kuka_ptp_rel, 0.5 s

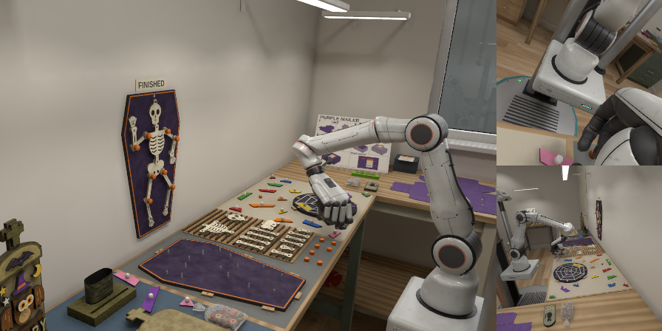R joints 5 17 97 -39 129 146, 456 -24 36, 0 -1 -100, -95 31 0, 8, tips 24 46 155, 25 88 157, 9 62 105, -14 57 94, -30 55 84. Torso joints 306. Base. Camera -26 1282 641, 52 -81 -28, -83 -56 5

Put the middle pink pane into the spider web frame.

PTP_REL {A1 2.31, A2 0.75, A3 2.42, A4 2.55, A5 -5.24, A6 1.61}
GRIP(5.0)
SET_thumb({thumb_x 0.8, thumb_y 1.1, thumb_z -0.3})
SET_index({index_x 1.1, index_y -1.4, index_z -0.9})
SET_little({little_x -0.4, little_y -0.1, little_z -1.0})
